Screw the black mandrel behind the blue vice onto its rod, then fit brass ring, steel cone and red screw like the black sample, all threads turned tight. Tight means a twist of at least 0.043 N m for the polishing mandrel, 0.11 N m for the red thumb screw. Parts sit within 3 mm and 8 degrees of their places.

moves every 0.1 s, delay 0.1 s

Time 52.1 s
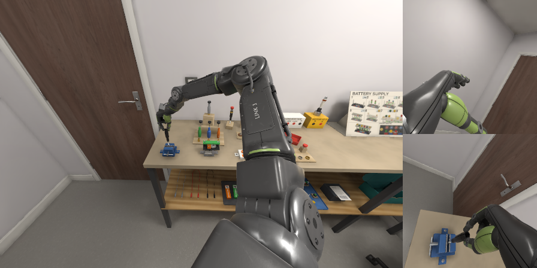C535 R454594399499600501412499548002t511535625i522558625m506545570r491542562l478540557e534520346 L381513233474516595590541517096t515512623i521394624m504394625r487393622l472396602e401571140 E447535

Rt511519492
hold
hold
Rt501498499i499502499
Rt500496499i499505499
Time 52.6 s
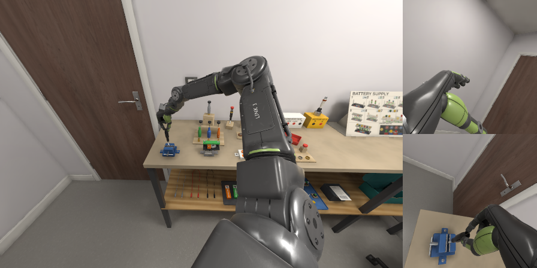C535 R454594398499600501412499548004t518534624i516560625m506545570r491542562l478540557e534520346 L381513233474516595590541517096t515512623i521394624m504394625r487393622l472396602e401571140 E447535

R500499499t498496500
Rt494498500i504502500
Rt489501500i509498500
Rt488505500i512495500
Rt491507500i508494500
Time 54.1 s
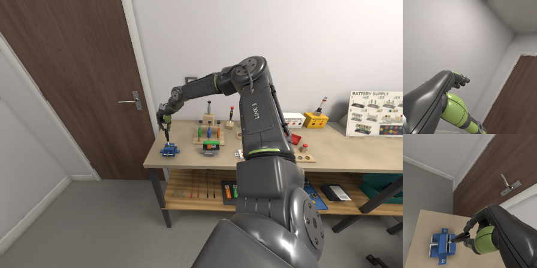C535 R454594399499600501412499548002t511534625i520558625m506545570r491542562l478540557e534520346 L381513233474516595590541517096t515512623i521394624m504394625r487393622l472396602e401571140 E447535

hold
Rt509521492
Rt501500499i499501500
Rt500497499i499504500
Rt499496500i499505500
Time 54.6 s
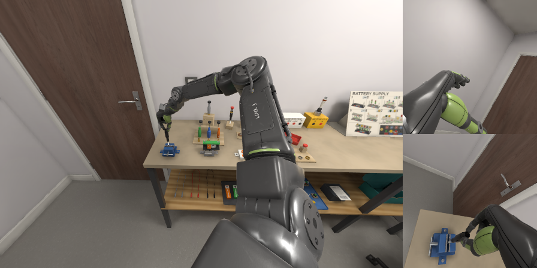C535 R454594399499600501412499548006t517532624i516561625m506545570r491542562l478540557e534520346 L381513233474516595590541517096t515512623i521394624m504394625r487393622l472396602e401571140 E447535

Rt497498500i503503500
R501499499t492500500i508500500
Rt488504500i511496500
Rt488506500i510494500
Rt495508499i504493499
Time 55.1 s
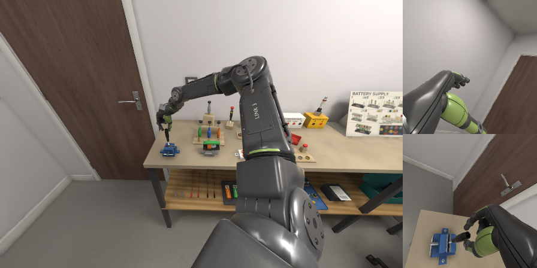C535 R454594398499600501412499548005t505533624i527560625m506545570r491542562l478540557e534520346 L381513233474516595590541517096t515512623i521394624m504394625r487393622l472396602e401571140 E447535

Rt505512498i497489497
Rt512515497i493485495
Rt515511498
Rt515510498i495489496
Rt514511497
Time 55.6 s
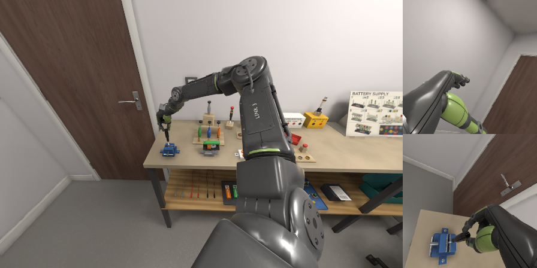C535 R454594399499600501412499548000t508537625i525556625m506545570r491542562l478540557e534520346 L381513233474516595590541517096t515512623i521394624m504394625r487393622l472396602e401571140 E447535

Rt513513496i495487494
Rt512515494
Rt512517493i496485492
hold
Rt509519493
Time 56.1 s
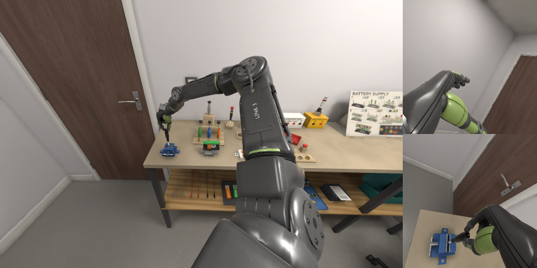C535 R454594399499600501412499548003t514534625i519559625m506545570r491542562l478540557e534520346 L381513233474516595590541517096t515512623i521394624m504394625r487393622l472396602e401571140 E447535

Rt508520492i500483493
Rt502500499i498500500
Rt501498499i498503500
Rt500496500i499504500
Rt499497500i501503500
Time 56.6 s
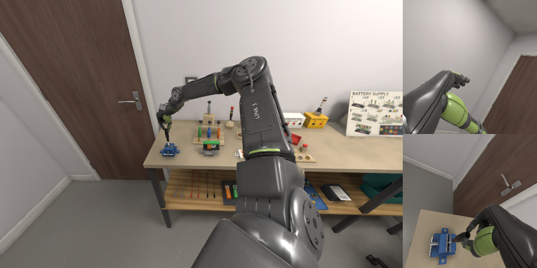C535 R454594398499600501412499548007t516532624i515563625m506545570r491542562l478540557e534520346 L381513233474516595590541517096t515512623i521394624m504394625r487393622l472396602e401571140 E447535

Rt494499500i506501500
Rt489502500i510498500
Rt488506500i511495500
Rt493507500i507494500
Rt502510499i500491498
